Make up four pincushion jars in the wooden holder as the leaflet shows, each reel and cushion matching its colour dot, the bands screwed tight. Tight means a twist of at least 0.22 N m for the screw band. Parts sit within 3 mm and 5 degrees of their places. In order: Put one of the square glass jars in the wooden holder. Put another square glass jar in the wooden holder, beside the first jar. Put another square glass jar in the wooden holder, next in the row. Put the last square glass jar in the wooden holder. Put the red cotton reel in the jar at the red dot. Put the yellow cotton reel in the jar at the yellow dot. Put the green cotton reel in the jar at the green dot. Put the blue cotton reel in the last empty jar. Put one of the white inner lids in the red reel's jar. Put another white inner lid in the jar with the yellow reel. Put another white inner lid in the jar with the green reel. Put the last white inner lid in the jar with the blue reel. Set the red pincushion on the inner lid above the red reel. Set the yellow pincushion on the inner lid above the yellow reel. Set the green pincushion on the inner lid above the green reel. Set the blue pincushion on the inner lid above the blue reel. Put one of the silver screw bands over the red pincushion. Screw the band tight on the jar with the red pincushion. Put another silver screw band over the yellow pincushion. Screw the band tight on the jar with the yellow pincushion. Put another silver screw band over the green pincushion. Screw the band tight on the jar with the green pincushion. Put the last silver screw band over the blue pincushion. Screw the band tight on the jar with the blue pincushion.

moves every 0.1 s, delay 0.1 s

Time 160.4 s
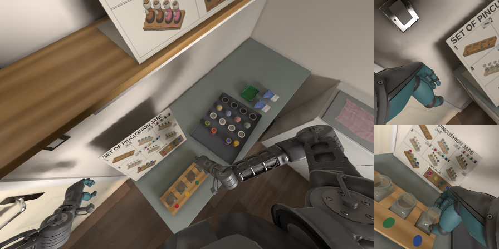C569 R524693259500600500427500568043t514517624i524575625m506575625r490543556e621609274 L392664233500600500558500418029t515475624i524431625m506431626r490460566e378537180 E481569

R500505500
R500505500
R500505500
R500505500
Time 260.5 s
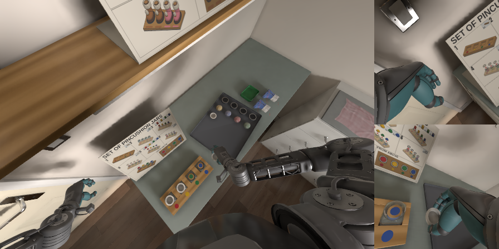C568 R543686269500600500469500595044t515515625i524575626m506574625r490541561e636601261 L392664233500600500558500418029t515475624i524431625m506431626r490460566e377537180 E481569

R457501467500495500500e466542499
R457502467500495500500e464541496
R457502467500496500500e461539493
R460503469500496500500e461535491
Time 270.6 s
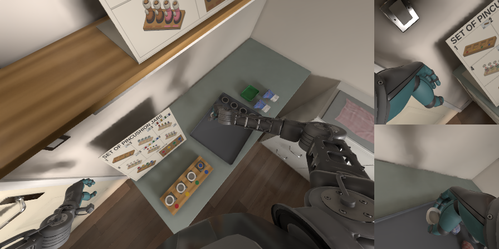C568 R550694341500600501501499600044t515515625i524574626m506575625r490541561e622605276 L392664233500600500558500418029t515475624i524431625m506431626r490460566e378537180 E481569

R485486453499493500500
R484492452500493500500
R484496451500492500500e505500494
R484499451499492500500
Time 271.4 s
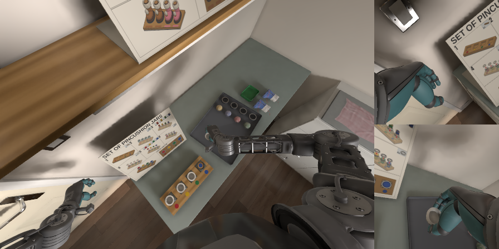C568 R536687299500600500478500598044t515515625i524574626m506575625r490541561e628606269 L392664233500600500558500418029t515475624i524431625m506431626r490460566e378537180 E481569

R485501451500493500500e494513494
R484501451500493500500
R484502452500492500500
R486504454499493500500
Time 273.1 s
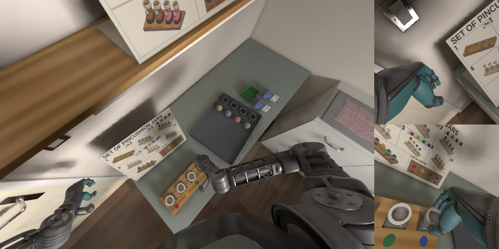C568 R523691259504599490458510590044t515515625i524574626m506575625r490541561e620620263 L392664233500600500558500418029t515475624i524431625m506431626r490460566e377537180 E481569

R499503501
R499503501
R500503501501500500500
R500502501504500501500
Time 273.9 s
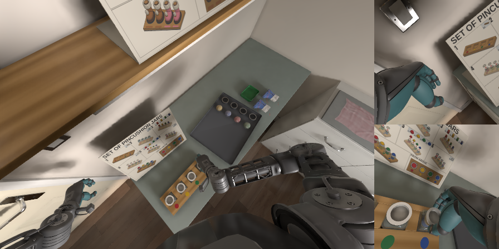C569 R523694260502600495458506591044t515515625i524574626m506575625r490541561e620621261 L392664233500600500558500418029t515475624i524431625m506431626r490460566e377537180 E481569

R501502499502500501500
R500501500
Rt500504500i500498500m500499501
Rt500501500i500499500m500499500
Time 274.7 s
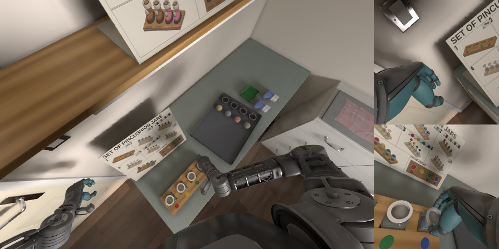C568 R524695259500600500458500591048t515513625i524576626m506576625r490541561e620621260 L392664233500600500558500418029t515475624i524431625m506431626r490460566e378537180 E481569

Rt500498500r500499504
hold
Rr500500503
hold
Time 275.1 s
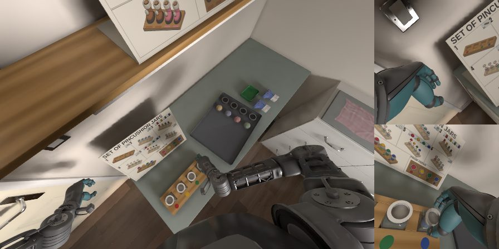C569 R524694259500600500458500591058t515510625i524584626m507583625r490540564e620621260 L392664233500600500558500418029t515475624i524431625m506431626r490460566e378537180 E481569

hold
hold
R502490503
R506482507500501500500t500504500i500496500m500496501
R517485520500503500500
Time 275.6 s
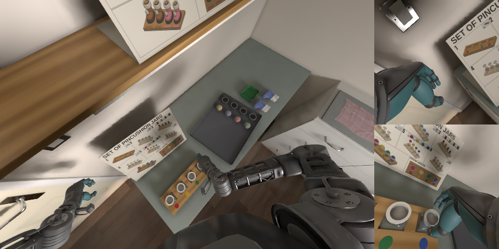C569 R524692260500600500458500591058t515510625i524584626m507583625r490540566e621620260 L392664233500600500558500418029t515475624i524431625m506431626r490460566e378537180 E481569

R528492531500504500500t500500499i499500500m500499500e522471509
R534496538500504500500t500505499i499498499m500498499r500500499e524465509
R535499539500504500500t500499500i500500499m500499500r500500501
R534499539500505500500t500504500i500497500m500497500r500500499
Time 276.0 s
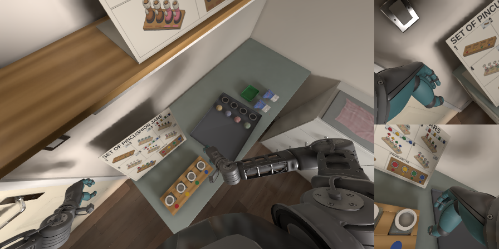C568 R537688274500600500463500593050t515514624i523580625m506579625r490540565e630609263 L392664233500600500558500418029t515475624i524431625m506431626r490460566e378537180 E481569

R534499539500505500500t500500501i500499500m500501500r500500501
R534500539500505500500m500501500
R534500539500505500500t500499500
R534500539500504500500i500501500
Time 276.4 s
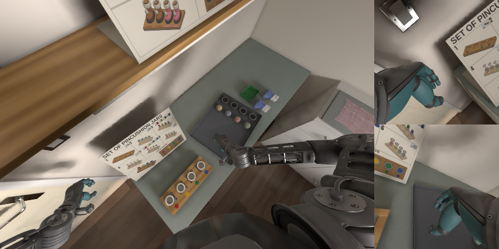C568 R551688290500600500470500595049t515515625i523579625m507579625r490540566e638595263 L392664233500600500558500418029t515475624i524431625m506431626r490460566e378537180 E481569

R535499539501504500500
R535499538501505500500
R534499539500505500500
R534500539500504500500
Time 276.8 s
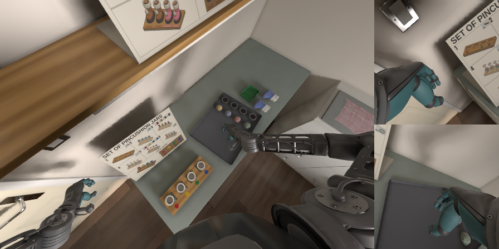C569 R567688307500600500476500597050t515514624i523579625m507579625r490540566e642585262 L392664233500600500558500418029t515475624i524431625m506431626r490460566e378537180 E481569

R534500539500504500500
R534500538500505500500
R534500539500505500500
R534504538501505500500
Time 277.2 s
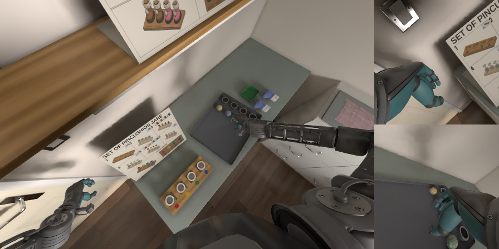C568 R582689324500600500483500598050t515514624i523579625m507579625r490540566e643580261 L392664233500600500558500418029t515475624i524431625m506431626r490460566e378537180 E481569

R533508537501504500500
R528516531500504500500
R522522525500504500500e491514510
R512522515
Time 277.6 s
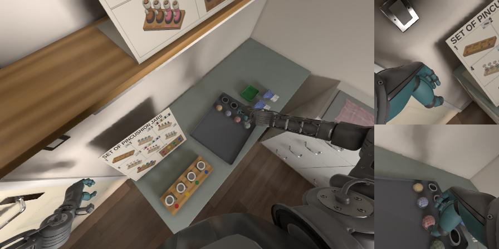C568 R595694339500600500489500599050t515514624i523579625m507579625r490540566e642583263 L392664233500600500558500418029t515475624i524431625m506431626r490460566e378537180 E481569

R505517507501502499500
R502511501
hold
hold
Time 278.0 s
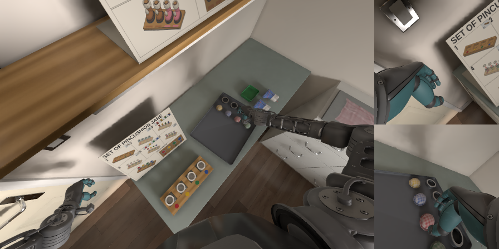C569 R597700342500600500491500600050t515514624i523579625m507579625r490540566e639588266 L392664233500600500558500418029t515475624i524431625m506431626r490460566e378537180 E481569

hold
hold
R500507500
R500515500
R499519500
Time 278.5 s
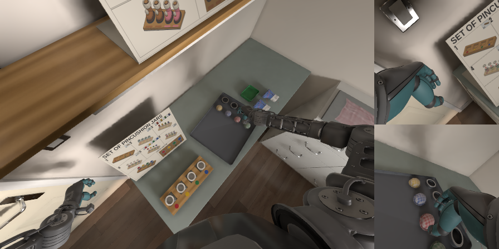C568 R598701342500600500492500600050t515514624i523579625m507579625r490540566e639589266 L392664233500600500558500418029t515475624i524431625m506431626r490460566e378537180 E481569

R500518501
R500515501500500500500
R500510500
R500505500
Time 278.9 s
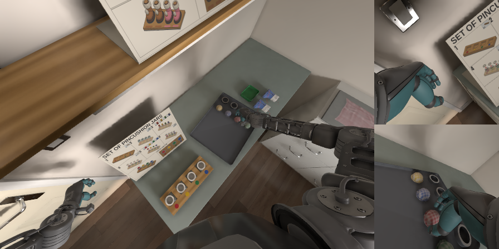C568 R597709342500600500491500600050t515514624i523579625m507579625r490540566e636594267 L392664233500600500558500418029t515475624i524431625m506431626r490460566e378537180 E481569

hold
R500500500
Rt500505500i500495500m500495500
hold
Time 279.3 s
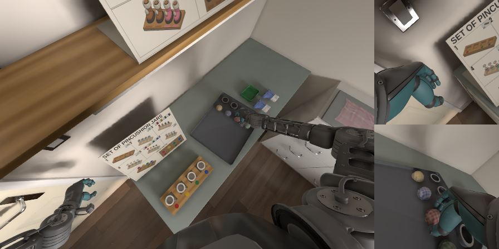C569 R597710342500600500491500600050t515514624i523579625m507579625r490540566e635595267 L392664233500600500558500418029t515475624i524431625m506431626r490460566e378537180 E481569

Rt500505500i500495500m500495500
Rt500504500i500496500m500495500
Rt500504500i500496500m500495500
Rt500504500i500496500m500495500
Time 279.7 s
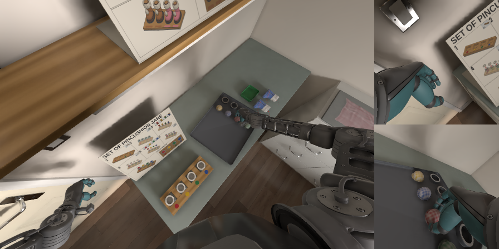C569 R597710342500600500491500600037t515520625i523573625m506572626r490540566e635595267 L392664233500600500558500418029t515475624i524431625m506431626r490460566e378537180 E481569

Rt500499500i500496500m500500499
Rt500504499i500499500m500498499r500500499
Rt501509499i500499500m500496499r500500498
Rt501510498r500500497
Ri500497500r500500497
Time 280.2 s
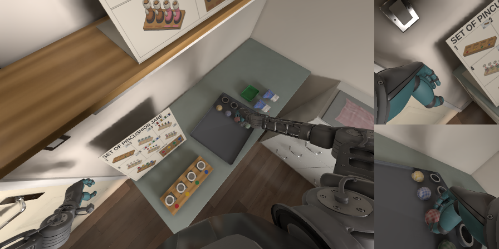C569 R597710342500600500491500600035t515521624i524571625m506571625r490540565e635595267 L392664233500600500558500418029t515475624i524431625m506431626r490460566e378537180 E481569

Rt500509498i499496499m500494498r500500497
Ri499495499r500500497
Rr500500497
hold
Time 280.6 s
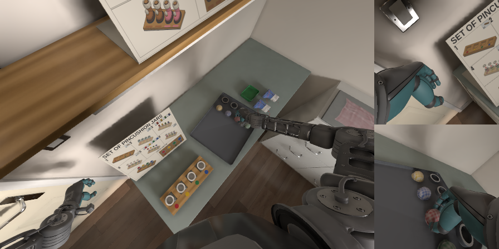C568 R597710342500600500491500600034t515522624i524571625m507571625r490540561e635595267 L392664233500600500558500418029t515475624i524431625m506431626r490460566e378537180 E481569

Rr500501497
hold
hold
R499488499500499500500r500501498
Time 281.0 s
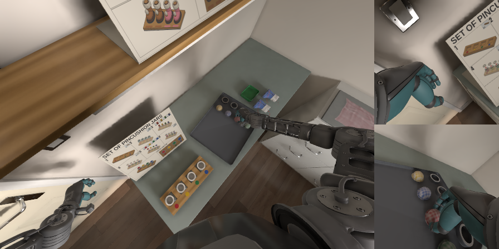C568 R597710342500600500491500600034t515521624i524571625m507571625r490541558e635595267 L392664233500600500558500418029t515475624i524431625m506431626r490460566e378537180 E481569

R497474497500498500500
R492462491500495500500
R485457483500492500500
R477462474500491500500t501510499r500501500
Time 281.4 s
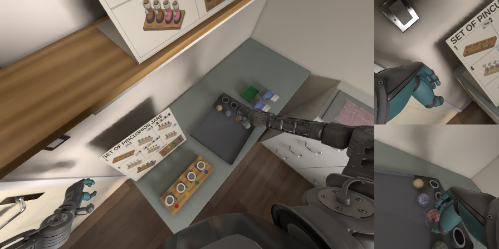C568 R594698339500600500486500599034t515521624i524571625m507571625r490542556e639588265 L392664233500600500558500418029t515475624i524431625m506431626r490460566e378537180 E481569

R470470468499491500500t501511498i500495499m500493498
R466480463499491500500t501512498
R464487461500491500500
R463493460499491501500i499495499
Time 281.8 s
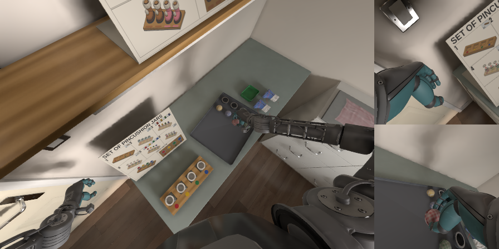C568 R581686325501600500473500596034t515522624i524571625m507570625r490543556e644578261 L392664233500600500558500418029t515475624i524431625m506431626r490460566e378537180 E481569

R462496460499491501500
R463499459500491500500
R463500459500491500500
R463501459499491500500e494514506
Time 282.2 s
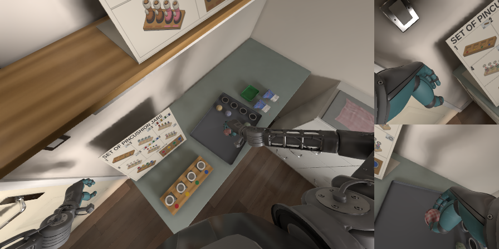C568 R565684307500600500460500592034t515522624i524571625m507570625r490543556e644579261 L392664233500600500558500418029t515475624i524431625m506431626r490460566e378537180 E481569

R462501460499491500500
R462500460500491500500
R463501458500491500500
R463501459500490500500
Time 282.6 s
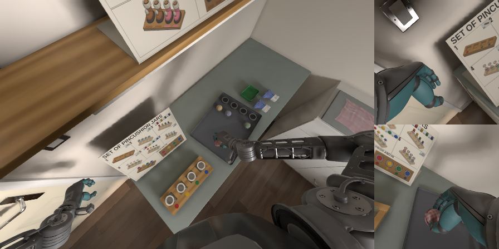C568 R549684289500600500448500585034t515522624i524571625m507570625r490543556e641587263 L392664233500600500558500418029t515475624i524431625m506431626r490460566e378537180 E481569

R463501460499490500500
R462500459499491500500
R462500459500491500500
R462500459500491500500e475535502
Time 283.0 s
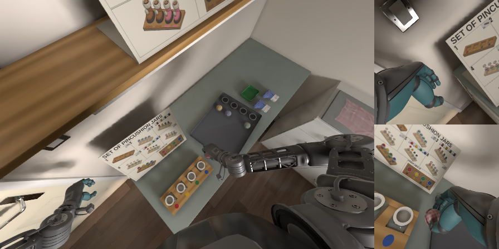C568 R532684272500600500437500577034t515522624i524571625m507570625r490543556e634601264 L392664233500600500558500418029t515475624i524431625m506431626r490460566e378537180 E481569

R463501459500491500500e472534502
R463501460500491500500e469535499
R463501459499491500500e467535496
R463500459500491500500e465533494
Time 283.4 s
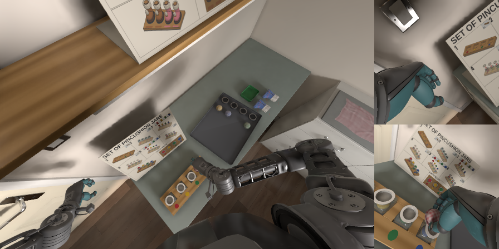C568 R516684254500600500427500568034t515522624i524571625m507570625r490543556e622616264 L392664233500600500558500418029t515475624i524431625m506431626r490460566e377537180 E481569

R463500460500491500500e462531492
R463500459500491500500e461530491
R463500459500491500500e459527489
R462501459499491501500e458524487
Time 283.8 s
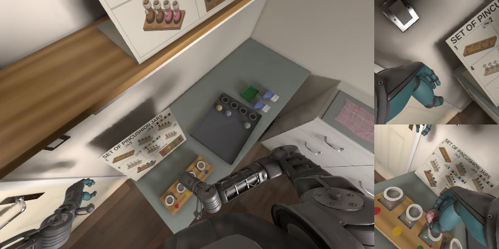C568 R499684236500600500418500557034t515522624i524571625m507570625r490543556e606630261 L392664233500600500558500418029t515475624i524431625m506431626r490460566e378537180 E481569

R463502460499491501500e458521485
R466503463500491500500e460517485
R469504466500492500500e464513485
R477505475500494500500e474508488
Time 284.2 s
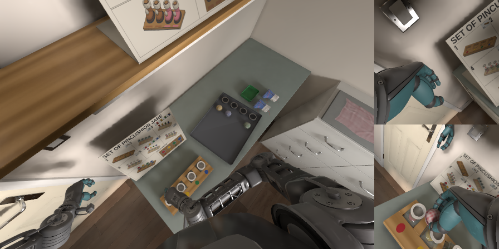C569 R484685220500600500411500546034t515522624i524571625m507570625r490543556e588640255 L392664233500600500558500418029t515475624i524431625m506431626r490460566e378537180 E481569

R486506484e484505492
R494505492
hold
hold
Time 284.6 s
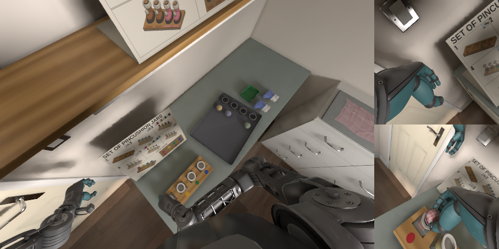C569 R478687213500600500410500543034t515522624i524571625m507570625r490543556e579642251 L392664233500600500558500418029t515475624i524431625m506431626r490460566e378537180 E481569

R500499501500499500500
hold
hold
hold
R499502501498501498500
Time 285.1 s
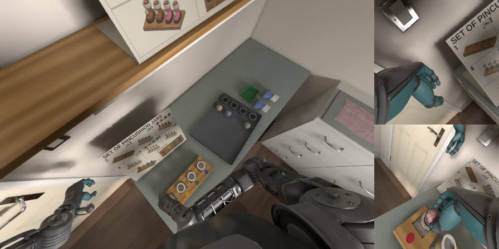C568 R478687214500600500409500542034t515522624i524571625m507570625r490543556e579642251 L392664233500600500558500418029t515475624i524431625m506431626r490460566e378537180 E481569

R499504501497501495500
R498504501497500493500
R498504501497500493500
R499504502498500495500
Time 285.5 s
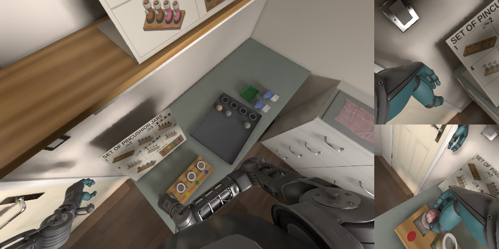C568 R478688214507600497410507542034t515522624i524571625m507570625r490543556e577643251 L392664233500600500558500418029t515475624i524431625m506431626r490460566e378537180 E481569

R499504501498500497500
R500504501499500498500
R499503501
R499503500
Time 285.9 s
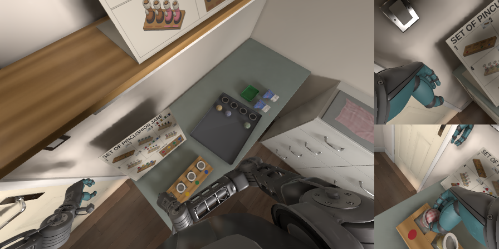C569 R478690214512599494410514542034t515522624i524571625m507570625r490543556e575643251 L392664233500600500558500418029t515475624i524431625m506431626r490460566e378537180 E481569

R499502500501500502500
R500502500502500504500
R501502500503500506500
R502502499503500507500
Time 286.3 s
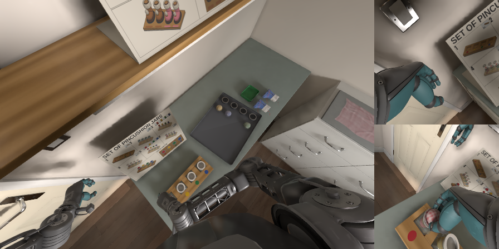C569 R477691214510599496410511542034t515521624i524571625m507570625r490543556e576643251 L392664233500600500558500418029t515475624i524431625m506431626r490460566e378537180 E481569

R503502498503500508500
R502502499502500505500
R501502500
hold
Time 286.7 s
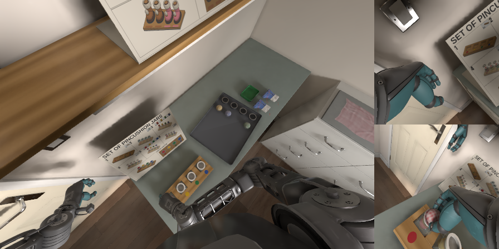C569 R478692214500600500409500542034t515522624i524571625m507570625r490543556e580642250 L392664233500600500558500418029t515475624i524431625m506431626r490460566e378537180 E481569

Rt500509499i499496499m500495499
Rt500503500i500499500m500498500
Rt500499500i500501500m500501500
Rt500497500i500504500m500503500
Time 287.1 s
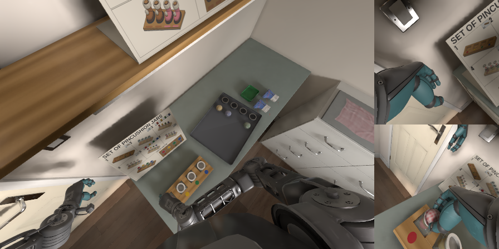C569 R478692214500600500409500542035t515520625i524571625m507570626r490543556e580642250 L392664233500600500558500418029t515475624i524431625m506431626r490460566e378537180 E481569

Rt500495500i500505500m500505500
Rt500494500i500506500m500508500r500498504
Rt500497500m500505500r500499505
Rr500499505
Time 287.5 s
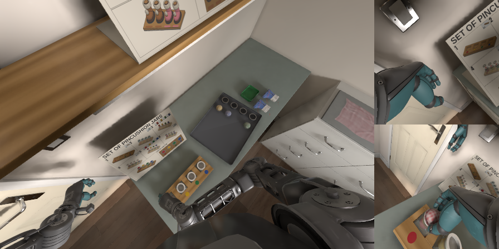C569 R478692214500600500409500542047t515515625i524577625m507578626r490542558e580642250 L392664233500600500558500418029t515475624i524431625m506431626r490460566e378537180 E481569

Rr500499505
Rr500499505
hold
hold
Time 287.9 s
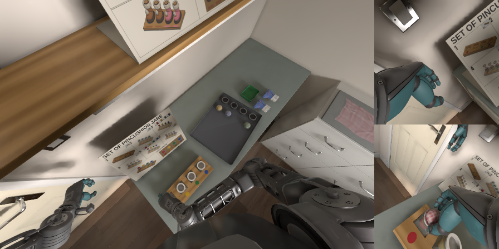C569 R478692214500600500409500542048t515515625i524578625m507578626r490541565e580642250 L392664233500600500558500418029t515475624i524431625m506431626r490460566e378537180 E481569

R500488500i500501500m500501500
R502476502e500498505
R509475516e509494514
R518482531501501500500e521489522
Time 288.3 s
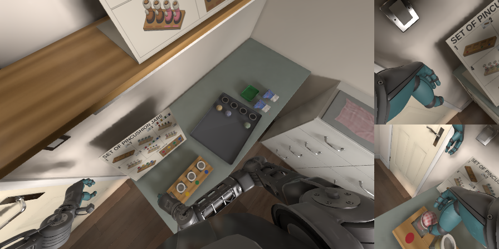C569 R478686215500600500409500542049t515515625i524579625m507579626r490541566e580642251 L392664233500600500558500418029t515475624i524431625m506431626r490460566e378537180 E481569

R524490542500502500500
R525496545500502500500
R526499547
R527500547500501500500
